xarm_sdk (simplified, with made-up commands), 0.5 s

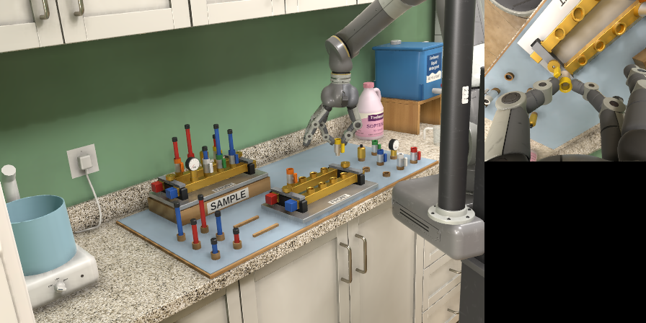R 527 130 1047, 3 7 -100, 34 94 7, 14, tips 0 -20 175, 30 98 175, 0 18 177, -30 95 176. Camera -887 789 1502, 92 -23 -31, -27 -96 -9
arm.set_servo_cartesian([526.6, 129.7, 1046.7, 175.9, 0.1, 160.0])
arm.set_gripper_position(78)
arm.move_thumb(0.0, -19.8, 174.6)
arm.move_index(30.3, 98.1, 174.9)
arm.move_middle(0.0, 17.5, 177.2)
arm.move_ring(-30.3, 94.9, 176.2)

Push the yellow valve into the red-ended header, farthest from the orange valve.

arm.set_servo_cartesian([527.0, 179.4, 1023.1, 174.9, 0.3, 160.0])
arm.set_gripper_position(0)
arm.move_thumb(0.0, 9.6, 159.3)
arm.move_index(30.3, 94.9, 175.6)
arm.move_middle(0.0, -27.0, 150.4)
arm.move_ring(-30.3, 94.6, 176.3)
